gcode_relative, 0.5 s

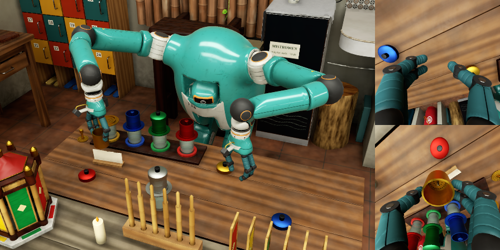R 553 -206 926, 1 0 -100, -36 -93 -1, 48, tips 0 -33 145, 12 33 146, -12 32 146. L 481 302 887, 0 0 -100, -35 -94 0, 38, tips 0 28 146, 12 -27 146, -12 -27 147. Base. Camera 1443 648 1723, -74 -41 -54, -47 88 -2

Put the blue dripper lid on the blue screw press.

T1 G91 G1 X-103.1 Y-61.7 Z13.6 A-0.3 B0.0 C4.3 S33.6
T2 G91 G1 X21.0 Y105.2 Z-20.2 A-0.1 B0.1 C13.6 S38.3
